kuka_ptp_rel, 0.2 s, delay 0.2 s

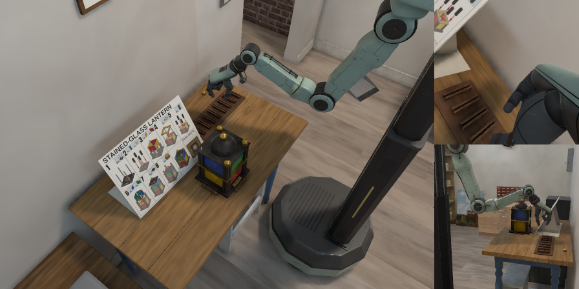R joints -11 13 102 8 -80 -12, 629 151 154, -2 1 -100, 92 40 -1, 23, tips 19 27 148, 20 85 150, 8 53 90, -13 49 80. Torso joints 748. Base. Camera -16 1113 1285, 34 -51 -79, -82 -57 1

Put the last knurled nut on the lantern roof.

PTP_REL {A1 2.12, A2 3.12, A3 -8.06, A4 -1.84, A5 5.32, A6 2.08}
GRIP(22.9)
